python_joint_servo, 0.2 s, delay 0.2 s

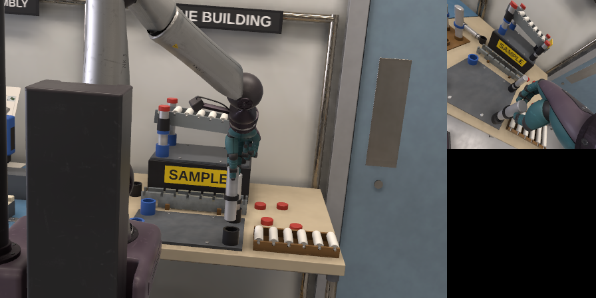R joints 38 3 -18 121 48 41 -85, 350 -246 1044, 1 -1 -100, 100 -6 1, 20, tips 15 30 124, 24 66 125, 6 65 125, -10 43 56, -22 42 51. Torso joints 681. Camera -931 -210 1408, 97 -1 -23, 1 -100 7
arm.servo_j([0.666, 0.047, -0.306, 2.116, 0.830, 0.721, -1.480])
arm.gripper.move(0.020)
arm.move_thumb(0.015, 0.030, 0.124)
arm.move_index(0.024, 0.066, 0.125)
arm.move_middle(0.006, 0.065, 0.125)
arm.move_ring(-0.010, 0.043, 0.056)
arm.move_little(-0.022, 0.042, 0.051)
torso.move(0.681)

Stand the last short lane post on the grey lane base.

arm.servo_j([0.678, 0.073, -0.313, 2.128, 0.875, 0.706, -1.556])
arm.gripper.move(0.006)
arm.move_thumb(0.016, 0.043, 0.120)
arm.move_index(0.023, 0.058, 0.123)
arm.move_middle(0.006, 0.058, 0.123)
arm.move_little(-0.021, 0.042, 0.051)
